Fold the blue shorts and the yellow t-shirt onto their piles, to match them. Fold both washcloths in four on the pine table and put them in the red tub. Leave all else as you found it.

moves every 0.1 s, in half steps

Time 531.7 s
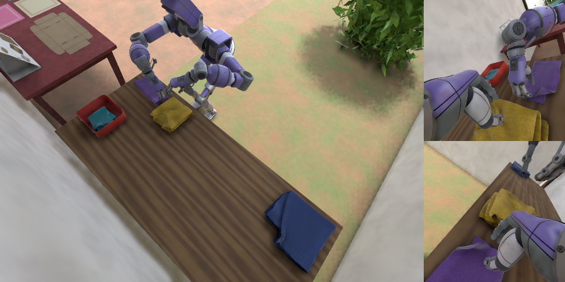C563 R428784477495600505571507430040t515519624i521574626m504574625r487574622e389752557 L458750455479598497597521511032t515476624i521430625m504429625r488429622e557740472

R502476499
R502484501
hold
hold
hold
R501508498
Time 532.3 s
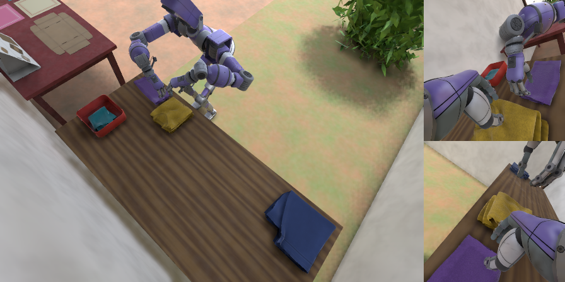C563 R428780477495600505571507430040t515519624i521574626m504574625r487574622e390751557 L458750455479598497597521511032t515476624i521430625m504429625r488429622e557740472

R501518496
R504526495
R504530495499500498500
R504534493
R502534494
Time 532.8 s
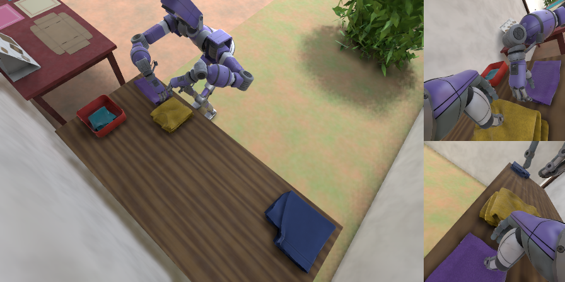C563 R429788475496600505571506430040t515519624i521574626m504574625r487574622e390755556 L458750455479598497597521511032t515476624i521430625m504429625r488429622e557740472

R504528495498500499500
R503520497
hold
R500502500
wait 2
R500502500
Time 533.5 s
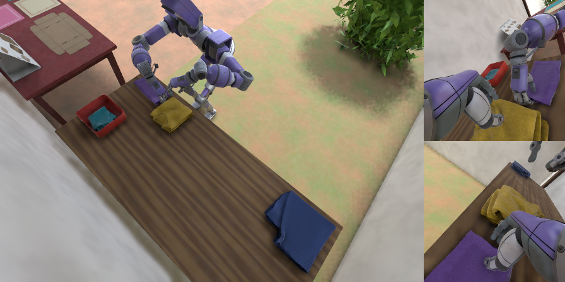C563 R430792475496600504571505429040t515519624i521574626m504574625r487574622e391758557 L458750455479598497597521511032t515476624i521430625m504429625r488429622e557740472

R500504500
R500506500
R499508502
R499508502
R500506500
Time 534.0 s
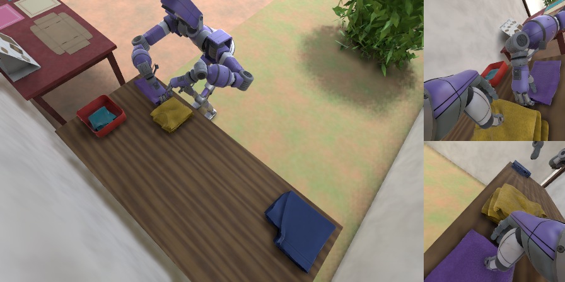C563 R430793475496600504571505429040t515519624i521574626m504574625r487574622e391759557 L458750455479598497597521511032t515476624i521430625m504429625r488429622e557740472

R500506500
R500508500
R500508500
R500508500
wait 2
Rt501504500i500494500m500495500r500495500
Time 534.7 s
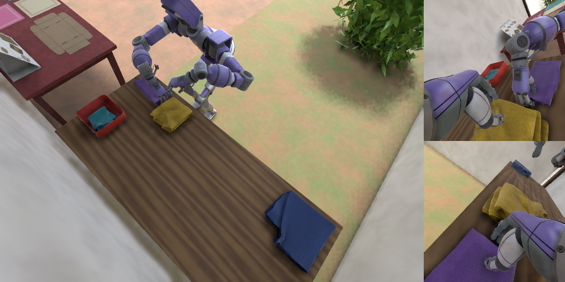C563 R430794475496600504571506429040t515519624i521574626m504574625r487574622e391759557 L458750455479598497597521511032t515476624i521430625m504429625r488429622e557740472

R498506501
Ri500494500m500495500r500495500
R498506501t500504500i500494500m500495500r500495500
Rt500504500i500494500m500495500r500495500
R498508501t500504500i500494500m500495500r500495500
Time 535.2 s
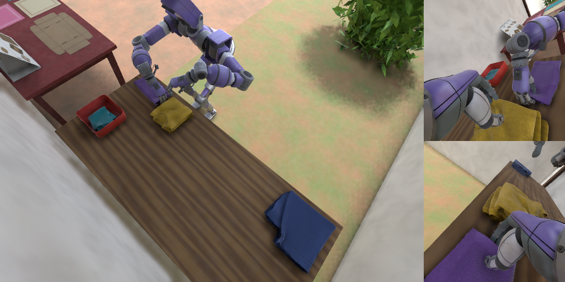C563 R429794475496600504571506429029t515522624i521565626m504566625r487567622e391759557 L458750455479598497597521511032t515476624i521430625m504429625r488429622e557740472

R498508501t500505500i500494500m500495500r500495500
R498506501t500505500i500494500m500495500r500495500
Rt500505500i500494500m500495500r500495500
R499508502t500506500i500493500m500495500r500495500
R499508502t500506500i500493500m500495500r500495500
